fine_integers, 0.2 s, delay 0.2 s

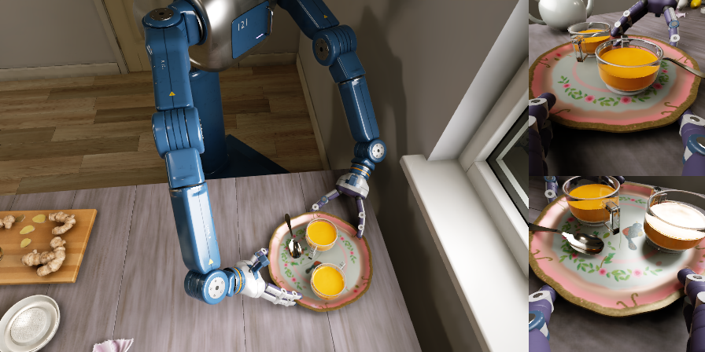R 611 -408 17, 30 70 -64, 93 -36 4, 126, tips 0 -74 146, 12 74 147, -12 75 146. L 640 -182 16, 14 -89 -43, -99 -13 -6, 126, tips 0 75 146, 12 -74 147, -12 -74 147. Camera 801 -699 880, -39 47 -79, 77 63 0
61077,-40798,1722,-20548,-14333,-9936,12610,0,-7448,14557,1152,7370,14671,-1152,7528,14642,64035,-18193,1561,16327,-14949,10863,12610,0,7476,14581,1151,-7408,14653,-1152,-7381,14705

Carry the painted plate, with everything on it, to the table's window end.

61067,-40617,1682,-20455,-14421,-9941,11682,0,-7301,14600,1151,7360,14675,-1151,6776,14854,63729,-18419,1510,16193,-15028,10803,11661,0,7382,14556,1151,-7409,14653,-1152,-6667,14980
